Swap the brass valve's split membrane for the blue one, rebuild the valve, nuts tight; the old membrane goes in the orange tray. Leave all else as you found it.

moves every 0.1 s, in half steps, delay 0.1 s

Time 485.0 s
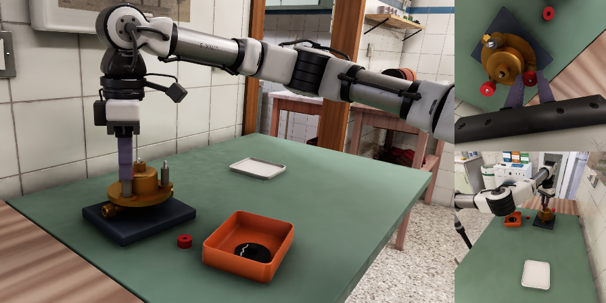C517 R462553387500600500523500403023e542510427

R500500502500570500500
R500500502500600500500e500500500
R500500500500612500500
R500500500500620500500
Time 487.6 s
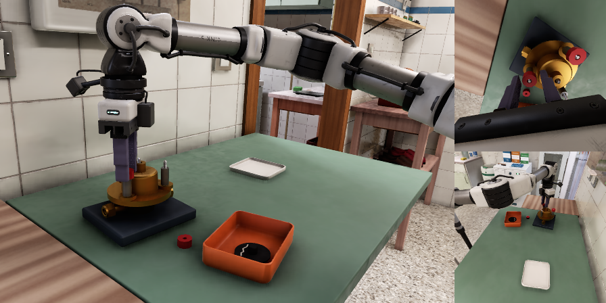C517 R462553388500600500502500600036e544502426

hold
R498486498500494500500
R498462500500484500500
R512456495500474500500
R535474488500466500500
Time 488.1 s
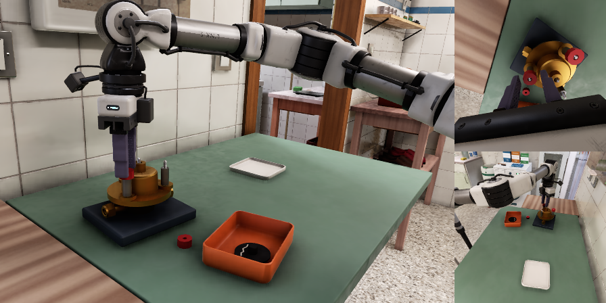C517 R462548388500600500495500600036e544499425

R551502481500460500500
R557522479500458500500
R557538479498458500500
R555544481498458500500
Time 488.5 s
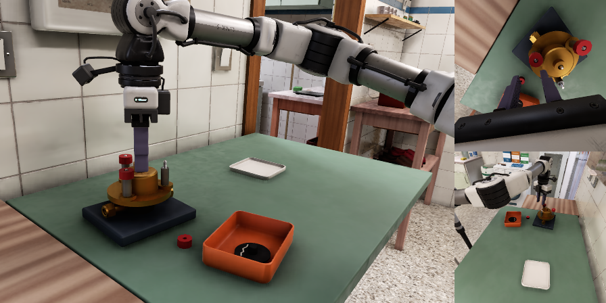C517 R472549384500600501468499595036e550501431

R551546481500458500500
R549548481500458500500
R545554483500458498500
R541558486500458498500
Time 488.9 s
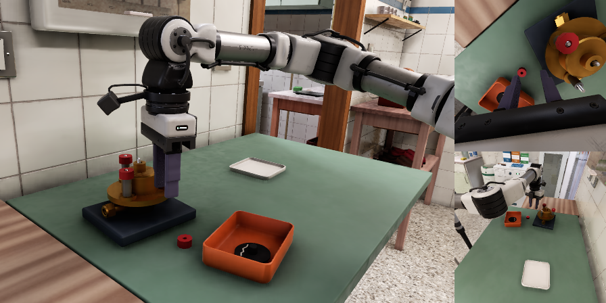C517 R482559380499600500442500581036e554506436

R531556488498458500500
R521548491498458500500
R512534497500468500500
R504518498500484500500
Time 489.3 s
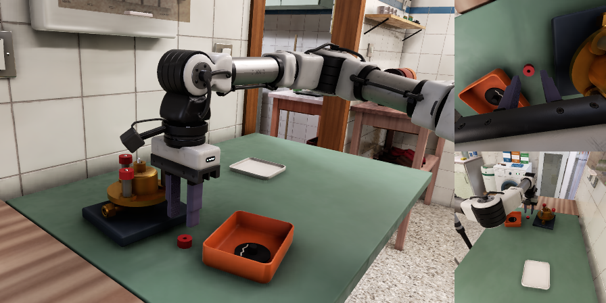C517 R488570378500600500421500561036e555511438

hold
hold
R500498500500500500500
R500502500
R500516500500504500500
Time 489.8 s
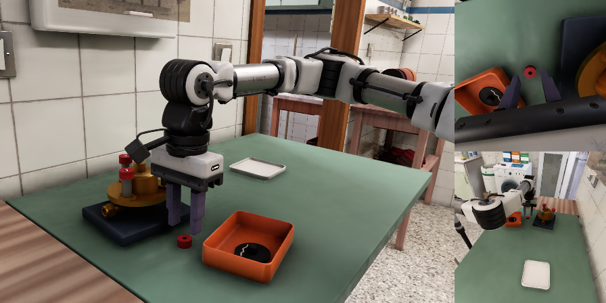C517 R488571378500600500419500558036e555512438

R500532502500508500500
R500534502500508500500
R500528500500504500464
R500518498
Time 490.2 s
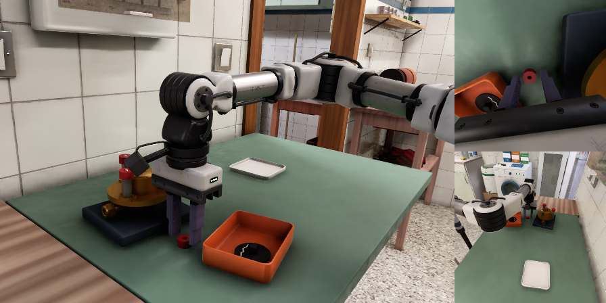C517 R488577378500600500421500562036e555514438

R500510500
R500504502
hold
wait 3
R500478500500490500500
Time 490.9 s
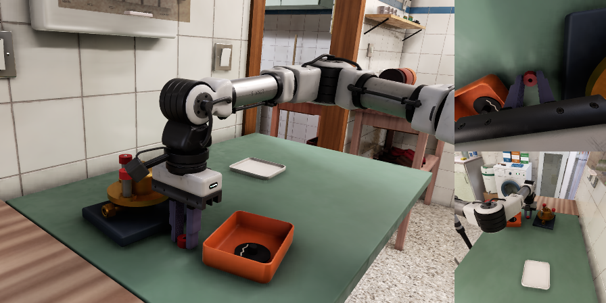C517 R488578378500600500421500561023e555515438

R500452502500480500500
R495428510500468500500
R489422521500462500500
R480426535500458500500
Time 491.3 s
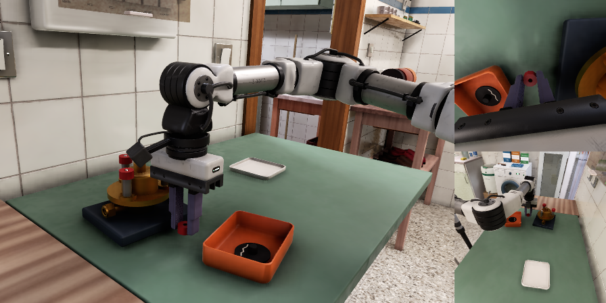C517 R488568379500600500412500548023e556510438

R475432545500458500500
R473438552500458500500
R471442556500460500500
R468446560502458502500
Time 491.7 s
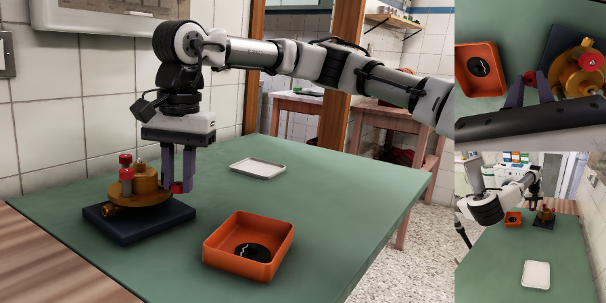C517 R483554389500600499402501521023e557505438

R468456560502458502500
R471474552500458500500
R477494543500460500500
R487502523500474500500
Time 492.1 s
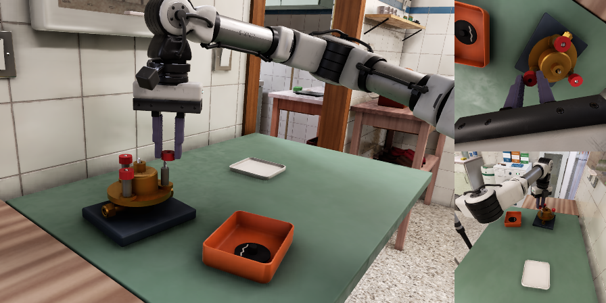C517 R477547400500600499400500492023e557504438

hold
R500500500
R500500500502500500500
hold
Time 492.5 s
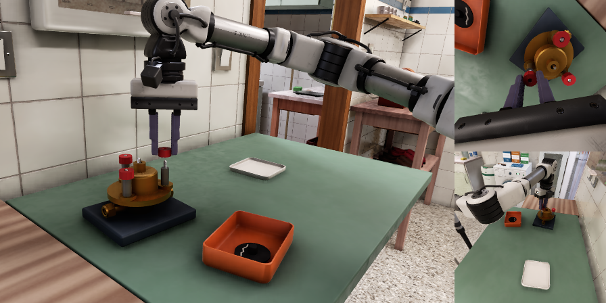C517 R476547402500600500401500484023e557505438

R502504500
R502512500
R502518500
R500522500
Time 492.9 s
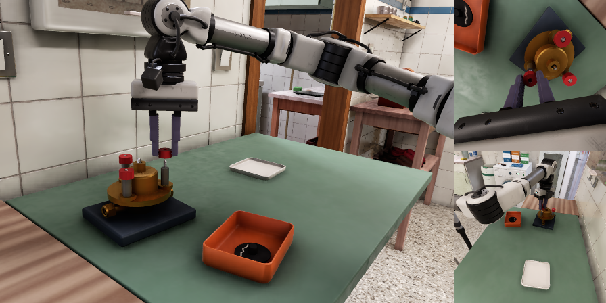C517 R476548402500600500401500484023e557505438

R500522500
R500520500
R500512500
hold
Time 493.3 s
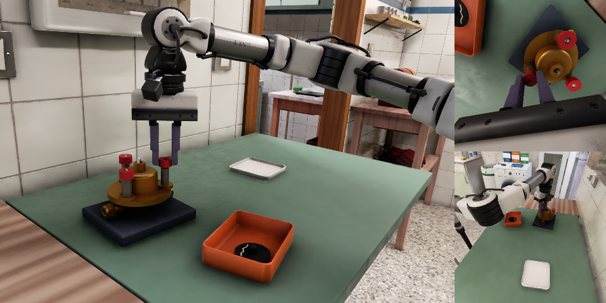C517 R476552402500600500401500484023e557507439

R500506500
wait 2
R500506500500546500500
R500506500500592500500
R502506500500618500500e504496502
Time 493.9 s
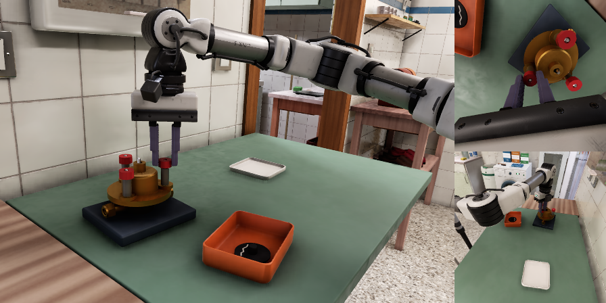C517 R476552402500600500400500503023e557506438

R502506500500622500500
R502506500500622500500
R502506500500622500500
R502506500500622498500
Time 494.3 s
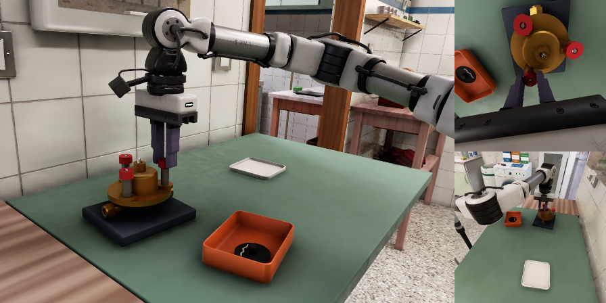C517 R476552402500600500434500576023e558504438

R502506502500622498500
R502506502500622498500
R502506502500622498500
R502506500500622498500
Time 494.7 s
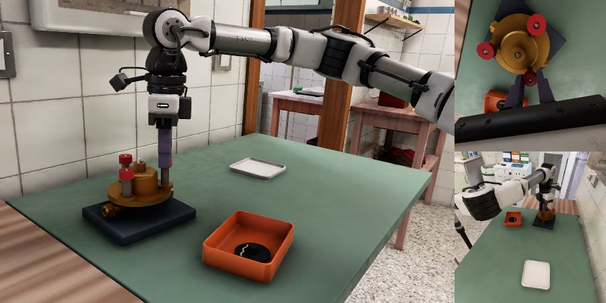C517 R476552402499600500512500599023e559500438

R502506500498622498500
R502506502498622498500
R502506502498622498500
R502506502500622498500
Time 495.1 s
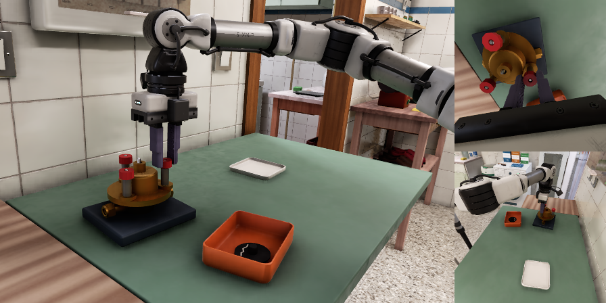C517 R476552402499600500582500558023e560495437

R502506502500622498500
R502506502500622498500e498504500
R502506502498620498500
R502506502498608498500
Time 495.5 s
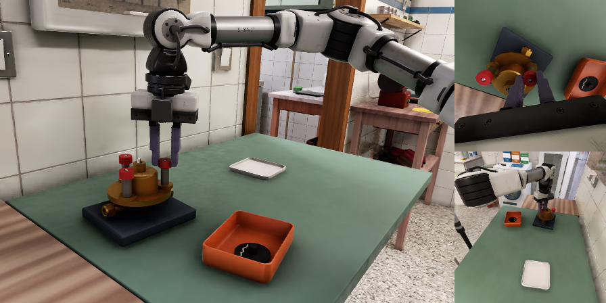C517 R476552402499600500598501479023e560493436

R502506502500588498512e500488496
R502506502500554498500
hold
hold
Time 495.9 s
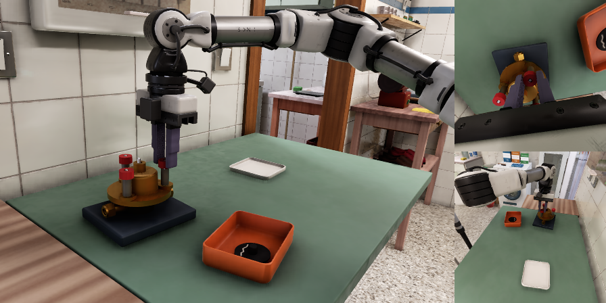C517 R476553402499600500575500433033e560492436

R500500500500492500500
R498500498500454500500
R498500500500412500500
R500500500500386500500
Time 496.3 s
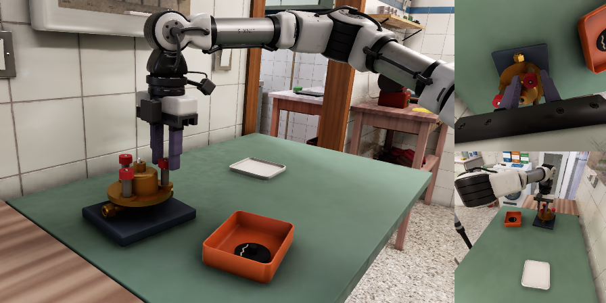C517 R476553402500600500586500449035e560493436

R500500500500380500500
R500500500500380500500
R500500498500380500500
R500500500500380502500
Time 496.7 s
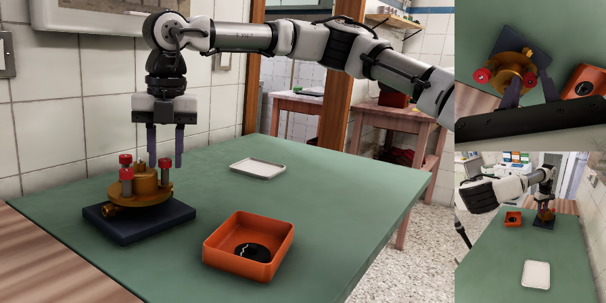C517 R476553402500600500596500528035e559498437

R500500498500380502500
R500498500500380502500
R500500500500378500500
R500500500500378500500
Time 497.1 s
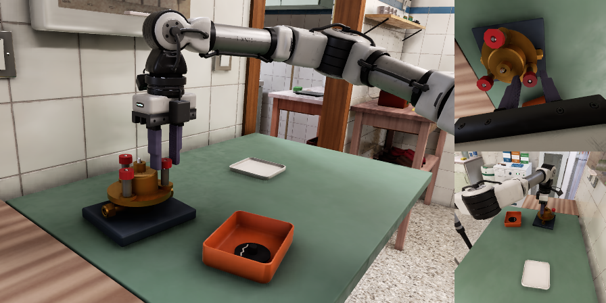C517 R476553402500600500543500590035e559502438

R500500500500380500500
R500500500500380502500e498524504
R500500500500380502500
R500500500500380500500
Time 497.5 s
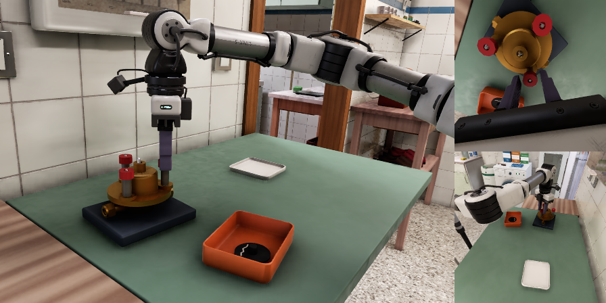C517 R476553402500600500462500592035e558506439

R500498500500380500500
R500500500500380500500
R500500500500380502500
R500500500500380502500
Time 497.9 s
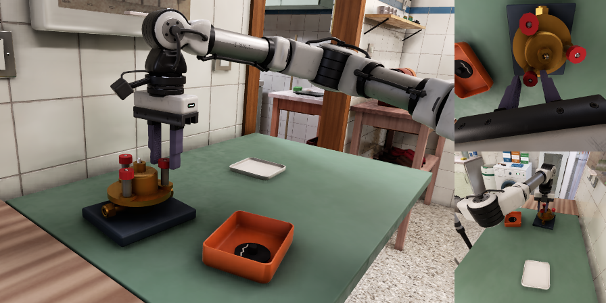C517 R476553402500600500406500534035e557509439

R500500500500380500500
R500500500500380500500
R500500500500380500500
R500500500500380500500
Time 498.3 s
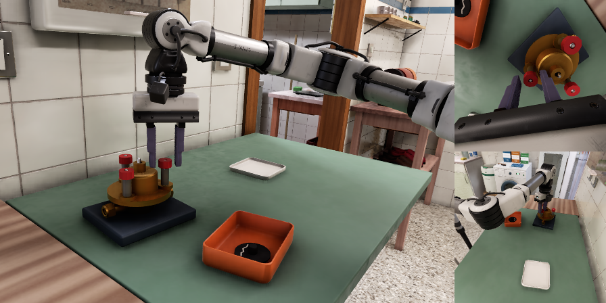C517 R476553402500600500412500453035e557511439

R500500500500380500500
R500500500500380500500e504488500
R500500500500384502500
R500498500500404502500
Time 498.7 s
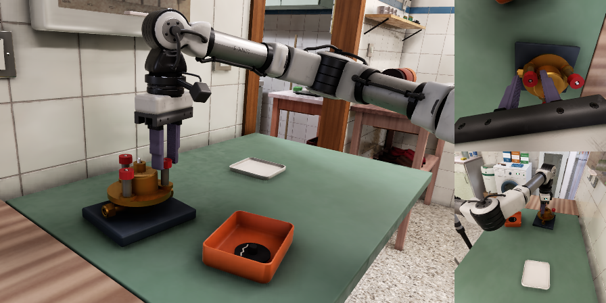C517 R476553402500600500475500403035e557510439

R500500500500428500465
R500500500500458500500
R500500500500478500500
hold
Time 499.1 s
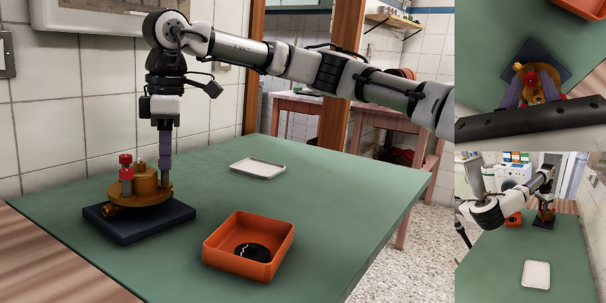C517 R476553402500600500519500402035e557511439

R500500500
hold
hold
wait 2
R500500500500546500500
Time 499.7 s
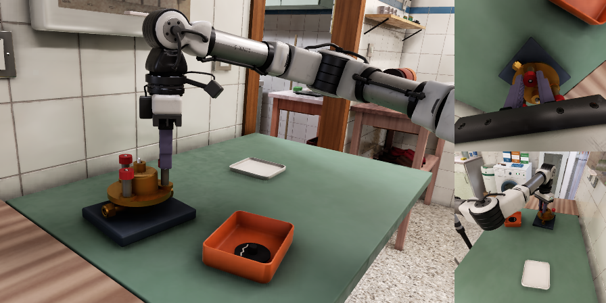C517 R476553402500600500521500402023e557511439

R500500500500592498500
R500500500500618498500
R500500500500620498500
R500500500500622500500
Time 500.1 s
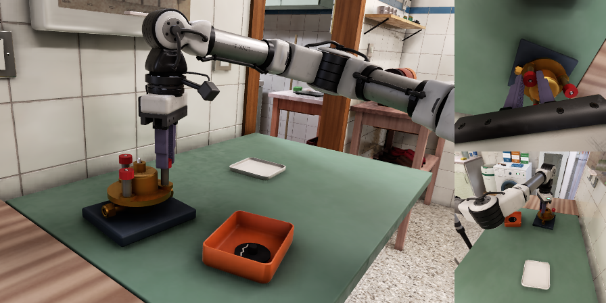C517 R476553402500600500461500408023e557509439

R500500502500620498500
R500500502500620498500
R500500502500620498500
R500500502500622498500
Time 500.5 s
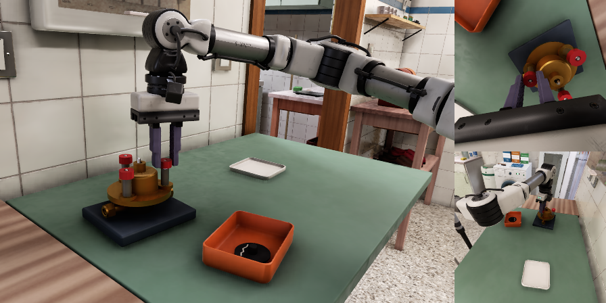C517 R476553402500600500406500467023e558505439

R500500502500622498500
R502500502500620498500
R502500502500620498500
R502500502500620498500
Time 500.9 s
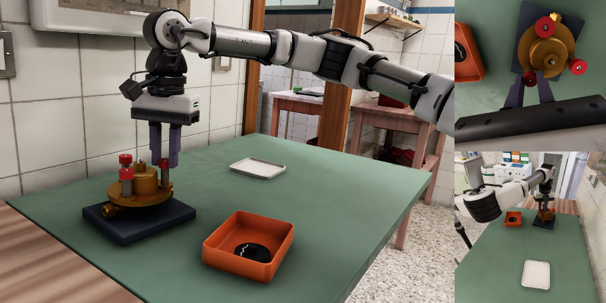C517 R476553402499600500412499547023e559502438

R502500502500620498500
R502500502498620498500
R502500502498622498500
R502500502498622498500
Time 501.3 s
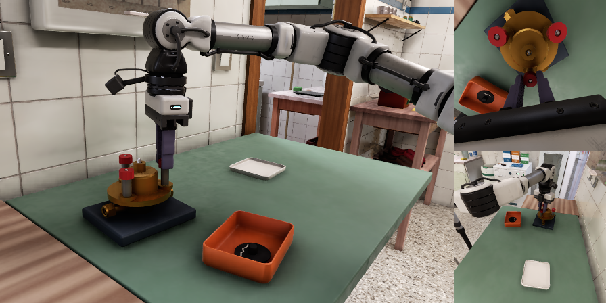C517 R476553402499600500476499597023e559497437

R502500502498620498500
R502500502498620498500
R502500502498620498500e504484496
R502500500498620498500e500504502
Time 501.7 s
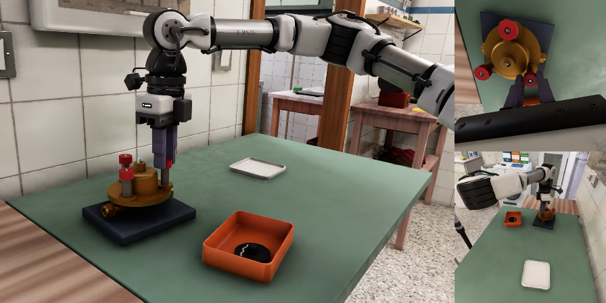C517 R476553402499600500556500583023e560492436

R502500500498620498500
R502500500500622498500e500506502
R502500500500622498500e500506502
R502500500500620498500
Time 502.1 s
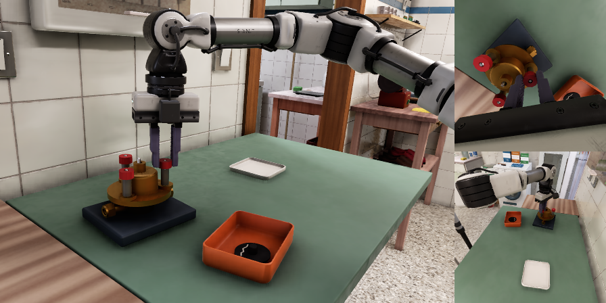C517 R476553402499600500599501514023e560494436

R502500500500616498500
R502500500498600498500
R500500502498576498512
R500500502498542498500
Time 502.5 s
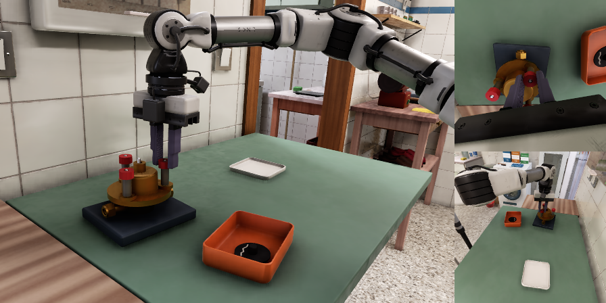C517 R476553402499600500582501443023e560489435

R500500502500516498500
hold
hold
hold
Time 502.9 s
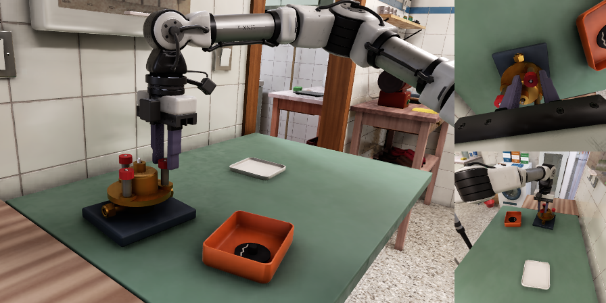C517 R476553402500600500575500433035e560489434

R500500498500492500500
R500500498500454500500
R500500500500410500500
R500500500500386500500
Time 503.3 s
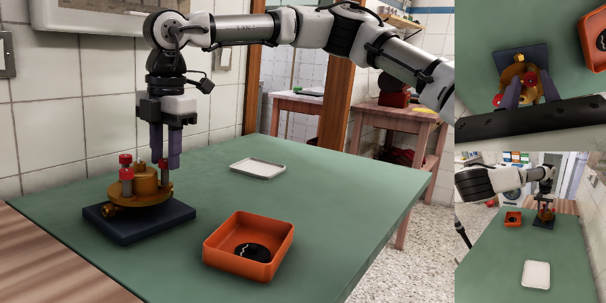C517 R476553402500600500586500450035e560491435

R500500500498380500500
R500500500500380500500e497536512
R500500500500380502500
R500502498500380502500
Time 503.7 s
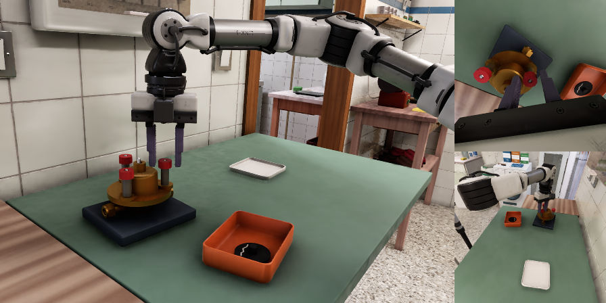C517 R476553402500600500596500529035e559497437

R500500500500380500500
R500500498500380500500
R500500500500380500500
R500500500500378502500
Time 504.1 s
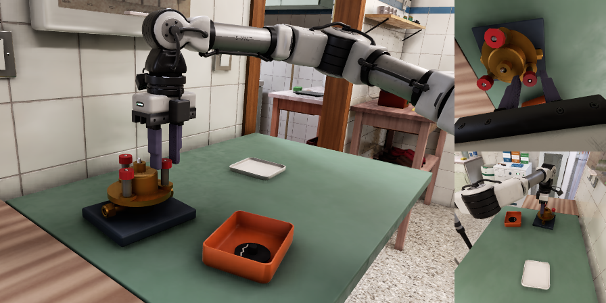C517 R476553402500600500543500590035e558501438

R500500500500378502500
R500500500500380500500
R500500500500380500500
R500500500500380500500
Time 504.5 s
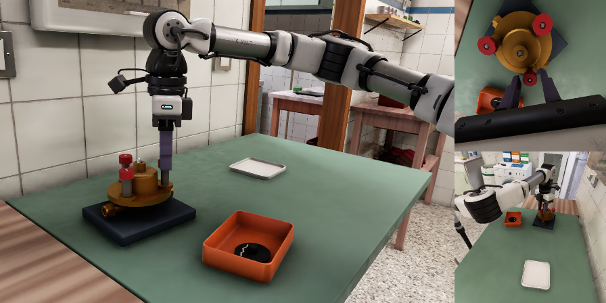C517 R476553402500600500461500592035e558505439

R500502500500380500500
R500500498500380500500
R500500500500380502500
R500500500500380502500
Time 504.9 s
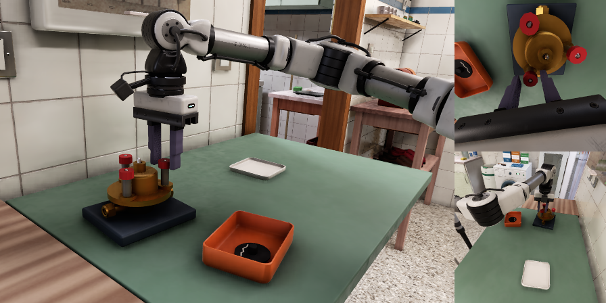C517 R476553402500600500406500533035e557508439

R500500500500380500500
R500500500500380500500
R500500500500380500500
R500500500500380500500
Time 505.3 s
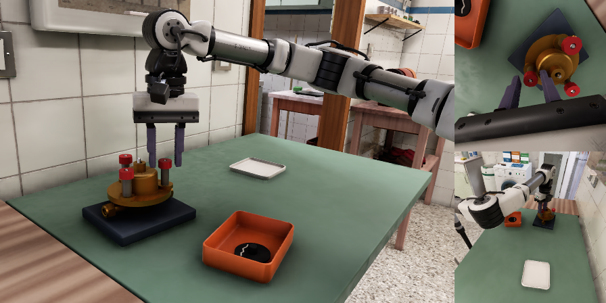C517 R476553402500600500412500453035e557510439

R500500500500380500500
R500500500500380500500
R500500500500382500500
R500500500500404500500
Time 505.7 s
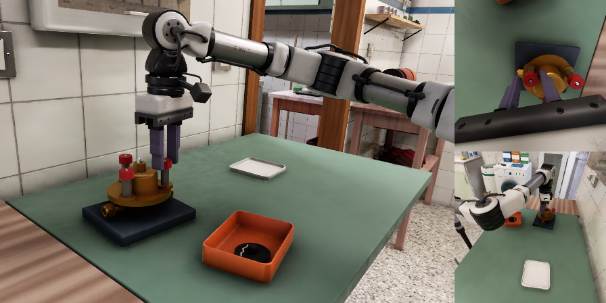C517 R476553402500600500476500403035e557512439

R500500500500430500465e498512500
R500500500500458500500
R500500500500478500500
hold
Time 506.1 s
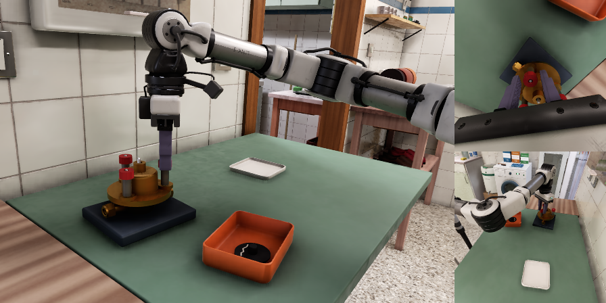C517 R476553402500600500520500402033e556513439

hold
hold
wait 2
R500500500500546500500
R500500500500592500500
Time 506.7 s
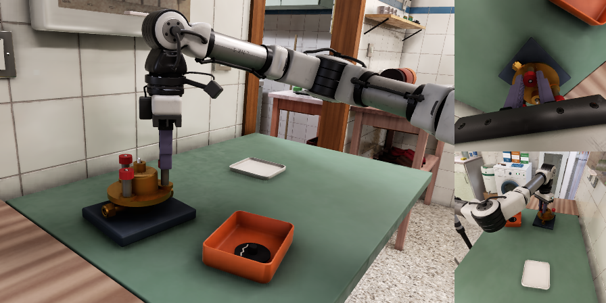C517 R476553402500600500520500402023e556513439

R500500500500618500500
R500500500500620500500
R500500500500620500500
R500500500500620498500
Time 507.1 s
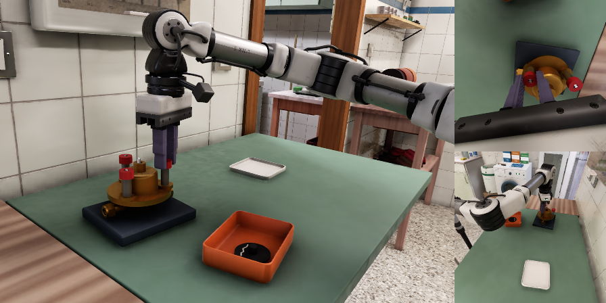C517 R476553402500600500443500418023e557511439

R500500502500620498500
R500500502500622498500e502494500
R500500502500622498500
R500500502500620498500
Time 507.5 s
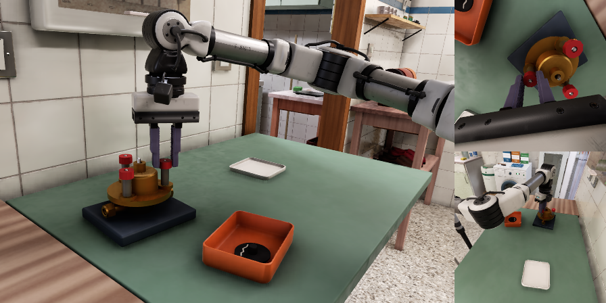C517 R476553402500600500401500487023e557509439

R500500502500620498500
R502500502500620498500
R502500502500622498500
R502500502498620498500
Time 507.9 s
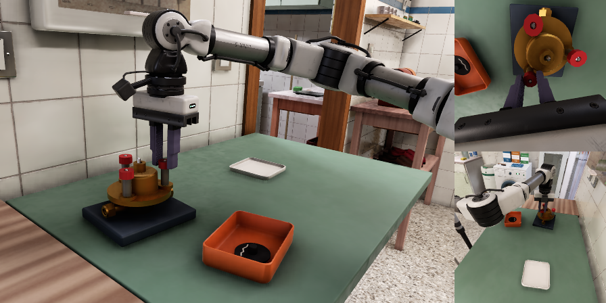C517 R476553402499600500423499564023e558506439

R502500502498620498500
R502500502498620498500
R502500502498622498500e502488498
R502500500498622498500
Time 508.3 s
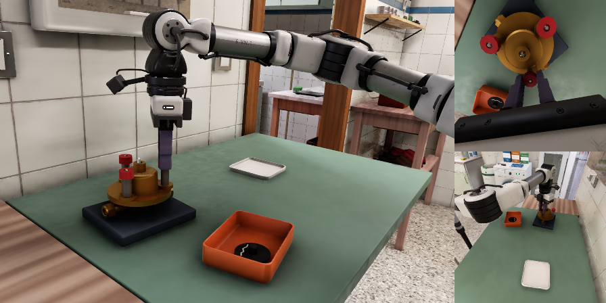C517 R476553402499600500496500600023e558502438

R502500500498620498500
R502500500498620498500
R502500500498620498500
R502500500498622498500
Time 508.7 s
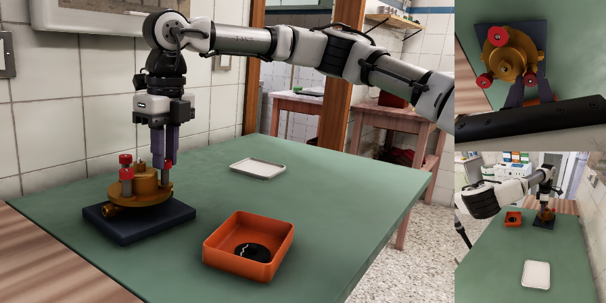C517 R476553402499600500571500570023e559498437

R502500500500620498500
R502500500500620498500
R502500500500620498500e502482494
R502500500498618498500
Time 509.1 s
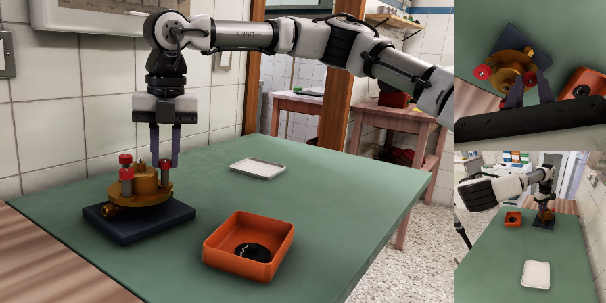C517 R476553402499600500600501494023e560494436

R502500500498600498500
R500500500498576498512
R500500500500542498500
hold
